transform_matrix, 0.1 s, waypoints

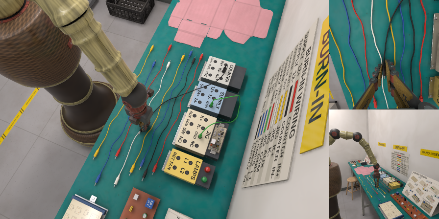R 547 -306 21, -3 -2 -100, 94 -35 -2, 10. Base. Camera 711 -587 895, -8 38 -92, 99 11 -5
matrix: 0.349 0.936 -0.033 0.547 0.936 -0.350 -0.022 -0.306 -0.032 -0.023 -0.999 0.021; gripper: 0.010
base: 0.000 0.000 0.000

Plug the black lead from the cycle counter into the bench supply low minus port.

matrix: 0.348 0.937 -0.019 0.551 0.937 -0.348 -0.032 -0.307 -0.037 -0.006 -0.999 0.030; gripper: 0.000
